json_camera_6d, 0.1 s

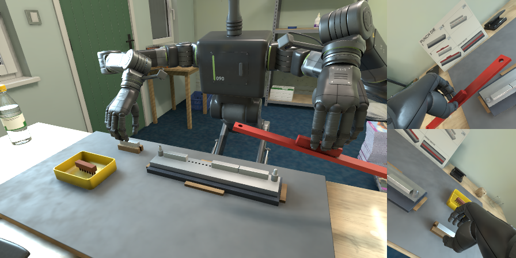R -199 15 708, 4 90 43, -40 41 -82, 34, tips 15 22 125, 21 71 126, 4 71 125, -12 71 122, -27 74 110. L 239 22 434, 4 90 43, 40 -41 82, 8, tips 15 -35 124, 21 -57 125, 4 -58 126, -12 -54 122, -27 -53 109. Base. Camera 1190, -4 -90 -43
{"right": {"position": [-0.199, 0.015, 0.708], "rotation": [0.914, 0.145, -0.380, -0.405, 0.412, -0.817], "gripper": 0.034, "thumb": [0.015, 0.022, 0.125], "index": [0.021, 0.071, 0.126], "middle": [0.004, 0.071, 0.125], "ring": [-0.012, 0.071, 0.122], "little": [-0.027, 0.074, 0.110]}, "left": {"position": [0.239, 0.022, 0.434], "rotation": [-0.914, -0.141, 0.382, 0.405, -0.410, 0.818], "gripper": 0.008, "thumb": [0.015, -0.035, 0.124], "index": [0.021, -0.057, 0.125], "middle": [0.004, -0.058, 0.126], "ring": [-0.012, -0.054, 0.122], "little": [-0.027, -0.053, 0.109]}, "base": [0.000, 0.000, 0.000]}

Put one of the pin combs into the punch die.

{"right": {"position": [-0.199, 0.018, 0.709], "rotation": [0.914, 0.145, -0.380, -0.405, 0.412, -0.817], "gripper": 0.027, "thumb": [0.015, 0.028, 0.125], "index": [0.021, 0.065, 0.126], "middle": [0.004, 0.066, 0.125], "ring": [-0.012, 0.065, 0.121], "little": [-0.027, 0.070, 0.110]}, "left": {"position": [0.239, 0.021, 0.433], "rotation": [-0.914, -0.140, 0.382, 0.404, -0.410, 0.818], "gripper": 0.000, "thumb": [0.015, -0.045, 0.121], "index": [0.021, -0.051, 0.123], "middle": [0.004, -0.055, 0.125], "ring": [-0.012, -0.053, 0.121], "little": [-0.028, -0.054, 0.109]}, "base": [0.000, 0.000, 0.000]}
